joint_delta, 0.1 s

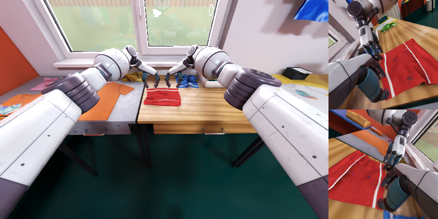R joints 121 12 -78 28 114 -74 -70, 1010 -69 801, 0 4 -100, 18 98 4, 42, tips 21 27 154, 30 89 155, 6 90 155. L joints 118 15 -69 31 105 -76 -68, 1007 99 800, 0 -3 -100, -19 98 -3, 42, tips 21 -27 153, 30 -89 155, 6 -89 155. Torso joints 266. Base. Head 0 42. Camera 265 0 1221, 74 0 -67, 0 -100 0

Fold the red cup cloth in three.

R497489501479496504495501t500500500m500500500 L498491500482495507497501t500500500m500500500 B500500500
